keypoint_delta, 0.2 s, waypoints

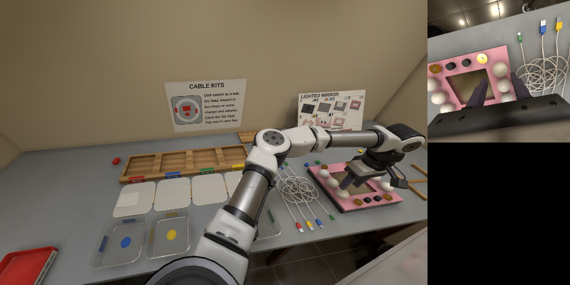R 511 474 318, 0 100 1, -99 0 -16, 50. Base. Head -20 40. Camera 575, 0 64 77, 100 0 0

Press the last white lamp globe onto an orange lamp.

R522453514520500503480500497 B500500500 E500500
